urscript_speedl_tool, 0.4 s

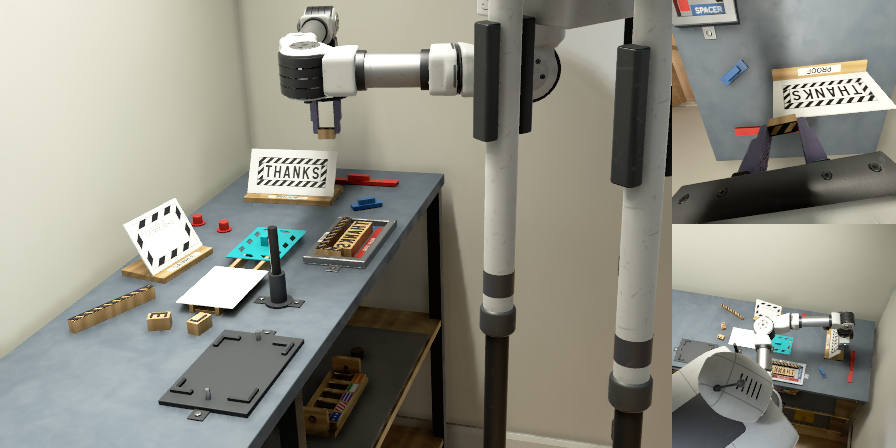R -53 525 1890, -1 100 1, -99 -1 16, 35. Base. Camera 681, -2 37 93, 100 6 0

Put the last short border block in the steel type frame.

speedl(in_tool([0.237, -0.146, 0.053, 0.00, 0.00, 0.21]), a=5)
rq_move(202)
set_base([0.000, 0.000, 0.000])
